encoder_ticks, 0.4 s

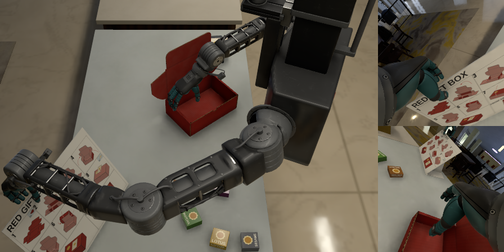R joints 30 61 -60 126 47 -46 11, 409 -139 162, 4 3 -100, 63 77 5, 88, tips 15 -5 125, 21 99 126, 4 98 125, -12 99 122. L joints 77 55 -79 61 82 -62 3, 656 482 259, -21 1 -98, -98 3 22, 37, tips 15 -21 124, 21 -73 125, 4 -73 125, -12 -74 122. Torso joints 449. Base. Camera -41 928 1416, 24 -59 -77, -92 -39 1
2392,2746,1371,3483,2588,1522,2172,88,15,-5,125,21,99,126,4,98,125,-12,99,122,2920,2678,1146,2739,2982,1348,2087,37,15,-21,124,21,-73,125,4,-73,125,-12,-74,122,449,0,0,2048

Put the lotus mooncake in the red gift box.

2392,2746,1371,3483,2588,1522,2172,88,15,-5,125,21,98,126,4,99,125,-12,99,122,2908,2686,1146,2751,2980,1360,2093,37,15,-21,125,21,-73,125,4,-73,125,-12,-74,122,449,0,0,2048
